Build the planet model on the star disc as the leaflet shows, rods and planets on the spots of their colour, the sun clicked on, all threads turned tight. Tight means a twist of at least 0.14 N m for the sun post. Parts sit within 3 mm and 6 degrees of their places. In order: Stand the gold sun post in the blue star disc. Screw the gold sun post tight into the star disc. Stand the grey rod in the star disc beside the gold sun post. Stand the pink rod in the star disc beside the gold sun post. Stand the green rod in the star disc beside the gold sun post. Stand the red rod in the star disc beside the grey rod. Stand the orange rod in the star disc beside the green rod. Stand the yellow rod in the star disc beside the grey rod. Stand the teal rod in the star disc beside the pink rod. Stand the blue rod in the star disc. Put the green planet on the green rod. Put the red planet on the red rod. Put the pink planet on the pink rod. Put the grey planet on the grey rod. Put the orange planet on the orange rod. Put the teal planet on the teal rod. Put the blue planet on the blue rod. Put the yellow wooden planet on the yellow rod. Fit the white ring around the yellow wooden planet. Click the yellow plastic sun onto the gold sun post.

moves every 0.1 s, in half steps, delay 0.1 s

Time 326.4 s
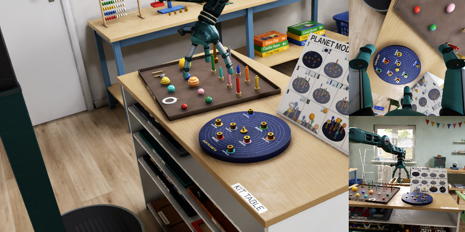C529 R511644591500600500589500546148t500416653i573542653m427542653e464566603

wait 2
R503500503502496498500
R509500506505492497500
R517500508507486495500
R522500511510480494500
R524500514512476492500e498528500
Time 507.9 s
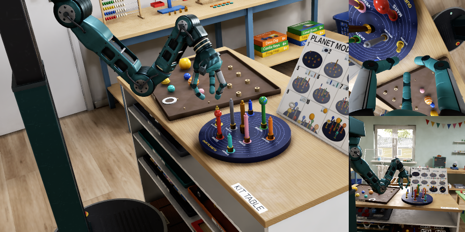C529 R511665586500600500425500567041t500471652i525514652m475514652e454656604

R488526604502476500500
R488526604500476500500
R487526604500476500500
R487526604502476500500
R487526604502476500500
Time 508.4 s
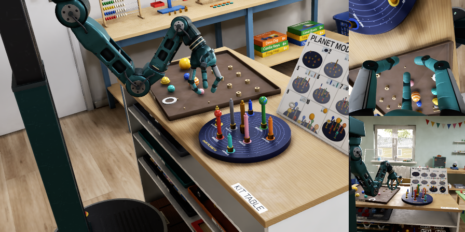C529 R508672613500600499413500548041t500471652i525514652m475514652e447661617

R488526604502476500500
R487526604502476500500
R488524598502478500500
R489520584500482500500
R492516562500486500500
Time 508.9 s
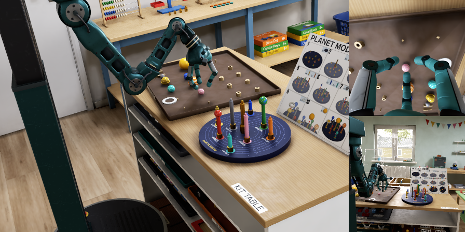C529 R504679640500600500404500529041t500471652i525514652m475514652e441664627

R495510540502490498500
R497506522502494498500
R499502512
hold
hold
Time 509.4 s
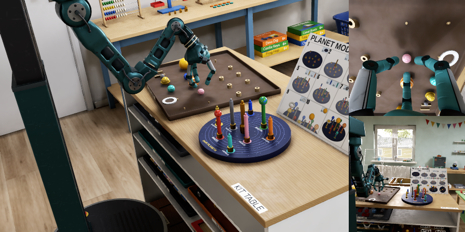C529 R503681648500600500403500523041t500471652i525514652m475514652e439664630

hold
hold
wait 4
R500522500500500502500
R500544500
R498550500
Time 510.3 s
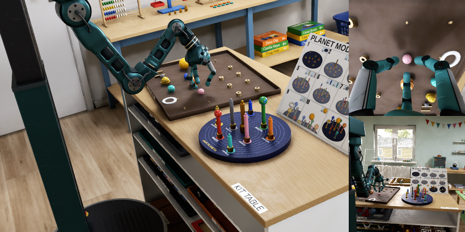C529 R503684648499600500403499523041t500471652i525514652m475514652e438664630

R498542500
R500524500
hold
R500500500
Rt500502500i498499500m502499500
Rt500508500i493496500m507496500
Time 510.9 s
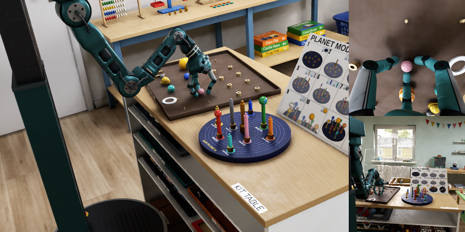C529 R503691648499600500403499523041t500471652i525514652m475514652e434666628

R500500500500498500500t500511500i490494500m510494500
Rt500504500i498499500m502499500
Rt500504499i494497498m506496498
Rt500507497i491495495m510494495
R500498500t500509497i488493495m512493495
